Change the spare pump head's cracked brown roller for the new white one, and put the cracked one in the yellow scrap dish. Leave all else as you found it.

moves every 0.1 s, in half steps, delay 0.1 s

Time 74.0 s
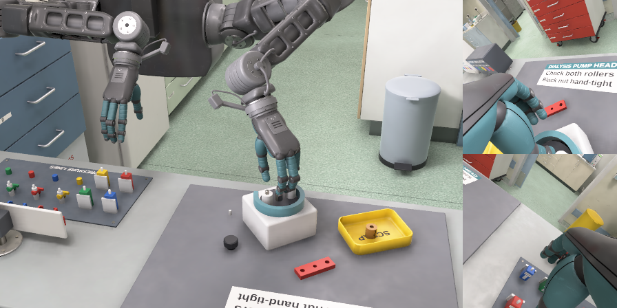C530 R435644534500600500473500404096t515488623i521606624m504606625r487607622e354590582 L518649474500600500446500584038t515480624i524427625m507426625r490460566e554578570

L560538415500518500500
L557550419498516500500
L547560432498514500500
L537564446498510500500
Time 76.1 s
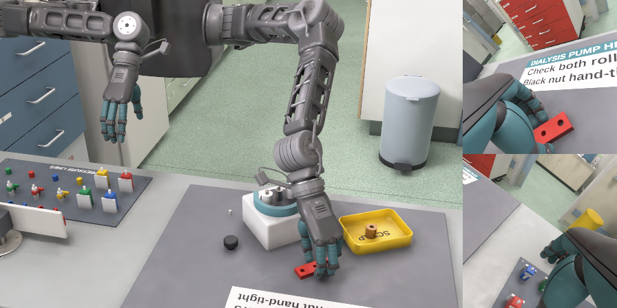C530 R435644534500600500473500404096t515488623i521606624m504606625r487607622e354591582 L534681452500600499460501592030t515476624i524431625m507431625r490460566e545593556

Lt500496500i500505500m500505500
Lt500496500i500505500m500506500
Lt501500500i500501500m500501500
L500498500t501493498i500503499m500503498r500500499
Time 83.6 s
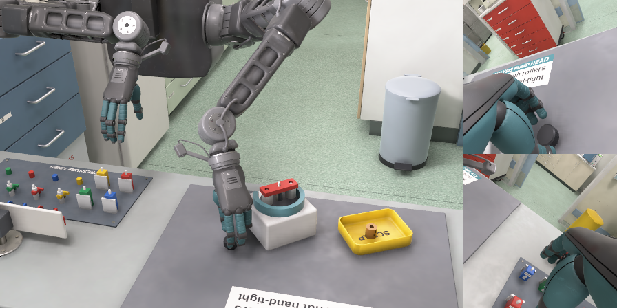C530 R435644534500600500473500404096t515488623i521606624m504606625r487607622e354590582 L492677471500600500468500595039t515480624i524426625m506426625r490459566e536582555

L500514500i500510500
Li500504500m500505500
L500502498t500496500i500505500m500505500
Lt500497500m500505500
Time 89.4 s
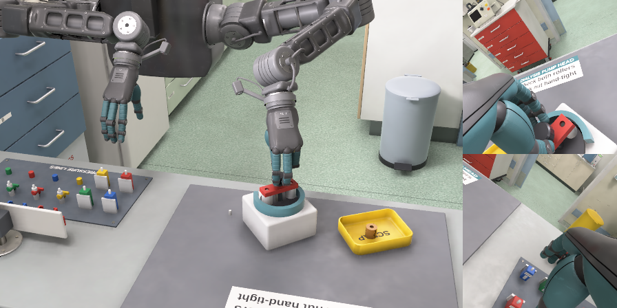C530 R436644534500600500473500404096t515488623i521606624m504606625r487607622e354591582 L519650486501600500496500600022t516473624i524437625m506436625r490457556e571593585

L500506500500584500500t499483495i499506498m500506498
L500506498500582500500t499484496
L502506498500582500500t499485496m501505498
L502506498500584500500
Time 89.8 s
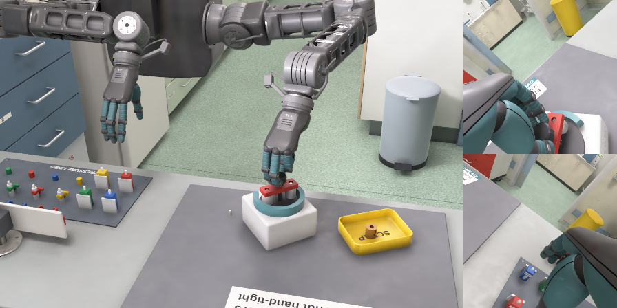C530 R436644534500600500473500404096t515488623i521606624m504606625r487607622e354590582 L519650486501600500552500586022t516473624i524437625m505436625r490457556e573599586

L502506498500588500500t499481495i499507498m500506498
L502504498500592502500t499480494i499508498m500507498
L502504498500600502500t499478493i499509498m500509497
L501504496500610500500m500509497
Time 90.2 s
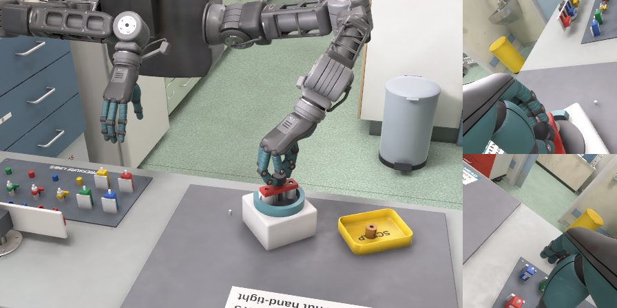C530 R435644534500600500473500404096t515488623i521606624m504606625r487607622e354590582 L519650486500600500594500534022t516473624i524436625m506435625r490457556e566594575

L501504496500620500500t498481494
L501504496500626500500t498482495i498509497m499508497
L499502496500612500500t499490498i499505499m500505499
L499502496500580500500t500499500i500501500m500501500
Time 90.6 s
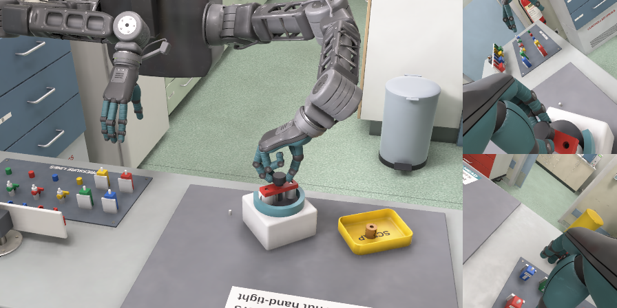C530 R435644534500600500473500404096t515488623i521606624m504606625r487607622e354590582 L519651486500600499593499463022t517472624i525435625m506435625r490457556e552593561

L498502498500526500500t500502500i500499500m501498500
L498504498500458500500t499504500i500497500m500496500
L500504500500406500500t498506500i499493500m500493500r500501502
L502502502500384500500t498506500i499493500r500501505
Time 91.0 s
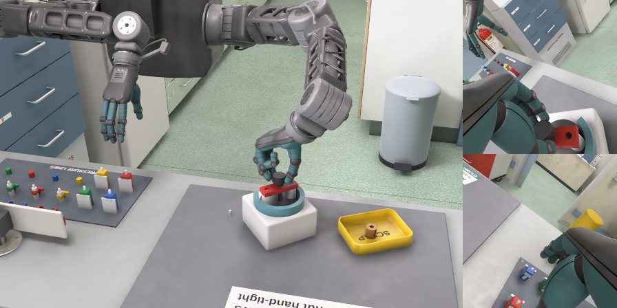C530 R435644534500600500473500404096t515488623i521606624m504606625r487607622e354590582 L519651486500600499588499452028t517475624i525432626m507432626r490457556e551594560

L500500502500382500500t498503500m500497500r500501505
L498500500500386500500i500499500r500501505
L498500500498394502500r500501505
L498500502498404502500r500501504
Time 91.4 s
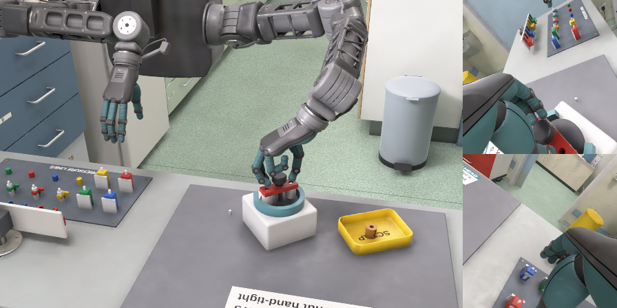C530 R435644534500600500473500404096t515488623i521606624m504606625r487607622e354590582 L519651486502600500598498521038t515479624i524426626m506427626r490458561e564594573

L498500502498412502500r500501503
L498500500500416502500e523500541
L498500498500418502500
L500498498500420500500r500500501
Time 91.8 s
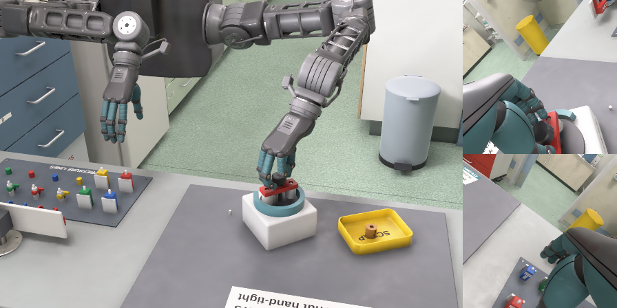C530 R435644534500600500473500404096t515488623i521606624m504606625r487607622e354590582 L519651486500600500566500575037t515479624i524427626m506427626r490460565e572597585

L502498500500420500500
L502498500500418500500e486460496
L500498500500418500500i499501500e482474482
L498498500500410500500e478488467
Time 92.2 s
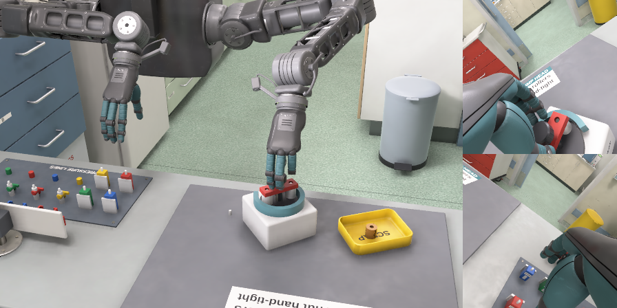C530 R435644534500600500473500404096t515488623i521606624m504606625r487607622e354590582 L519651486500600500509500600037t515479624i524427626m506427626r490460566e571589585

L500498498498398500500e462476451
L500498498498390500500
L500498498498384500500
L500498498500382500500
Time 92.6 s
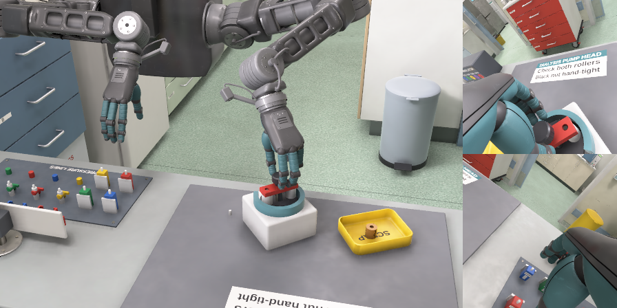C530 R435644534500600500473500404096t515488623i521606624m504606625r487607622e354590582 L519651486500600499442500581037t515479624i523428626m506427626r490460566e559581574

L500500500500380500500
L500498500500382500500
L500498500500382500500
L500498498500382500500t500495500i500506500m500506500
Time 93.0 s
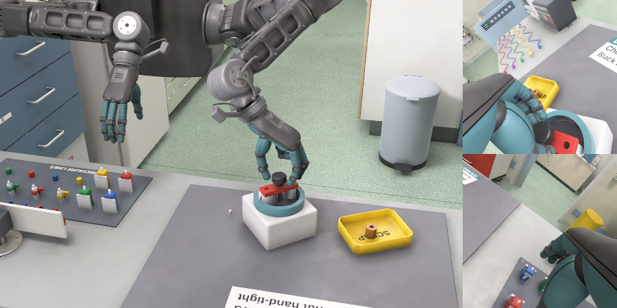C530 R435644534500600500473500404096t515488623i521606624m504606625r487607622e354590582 L519651486500600499401500512037t515479624i523428626m506427626r490460566e540576560

L498500498500382500500
L498500500500404500500t500495500i500507500m500506500
L500500500500448500500t500496500m500501500
L500500500500484500500t500497499i500504499m500503499
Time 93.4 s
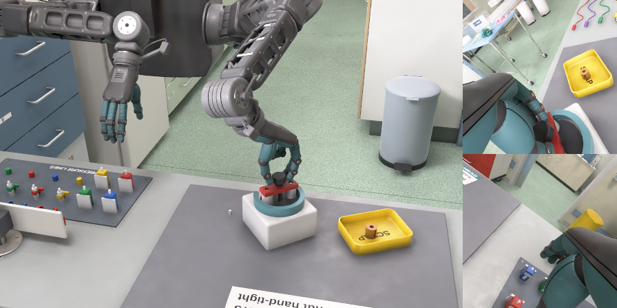C530 R435644534500600500473500404096t515488623i521606624m504606625r487607622e354590582 L519651486500600499419500442027t515474624i524433626m506432626r490460566e530581552

Lt501486496i499508497m500508496r500500498
Lt503476491i498514495m499514494r500500497
L500500500500522500500t503471489i498516494m499516493
L500500500500568500500t504468487i497518494m499517493r500500497e537482525
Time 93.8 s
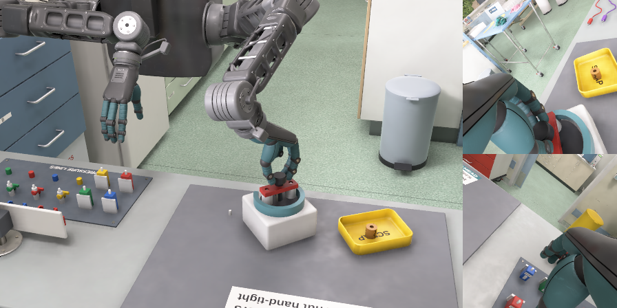C530 R436644534500600500473500404096t515488623i521606624m504606625r487607622e354590582 L519651486500600499420500440023t515472624i524435625m507433625r490460565e530581552

L502500500500608500500t503470488r500500497
L502500500500624500500t502477492i498513496m500512495
L502500500500626500500r500500497
L502500500500626500500t501478492i499512496m500510496
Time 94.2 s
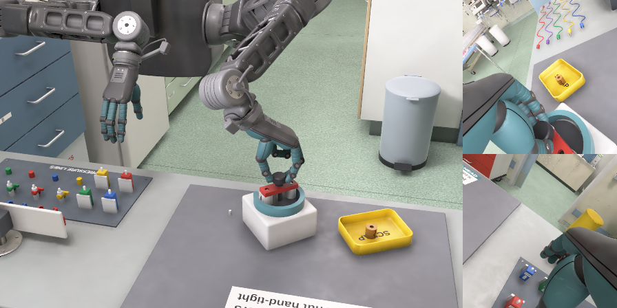C530 R435644534500600500473500404096t515488623i521606624m504606625r487607622e354590582 L519651486500600499401500510022t516472624i523436625m506435625r490460561e545576563

L502502500500626500500t501480494i499510497m500509497r500499497
L500502500500624500500t500483495i499509497m500507497r500499497
L500502500500620500500t500484496i499508498m500507498
L500502498500610500500t500485496m500506498r500499498e572564564
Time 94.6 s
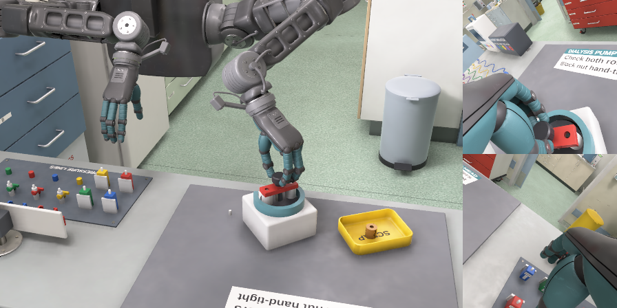C530 R435644534500600500473500404096t515488623i521606624m504606625r487607622e354590582 L519651486500600500436500577022t516472624i524436625m506435625r490459558e560581574

L500502498500600500500m500507498e550550551
L500502498500592500500t501483495r500498499e533540537
L498502498500586500500
L498504498500582500500
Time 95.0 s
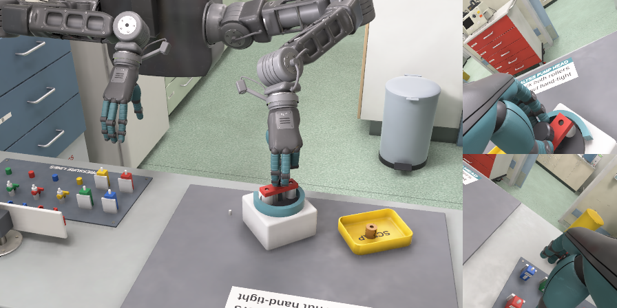C530 R436644534500600500473500404096t515488623i521606624m504606625r487607622e354590582 L519650486500600500503500600023t515473624i524436625m507435625r490458556e571592585

L500504498502582502500
L500502498502582502500
L500502498502582500500t502480494
L500502500500584500500
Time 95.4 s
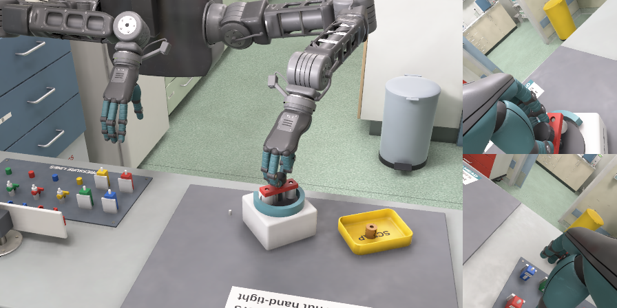C530 R436644534500600500473500404096t515488623i521606624m504606625r487607622e354590582 L519651486500600499557500582023t515474624i524437625m507435625r490457556e573597586

L498502498500588500500i498508497
L498502498502594500500t500480494m499507497
L498500498502604500500
L498500498502614500500t499478492i498511496m499509496
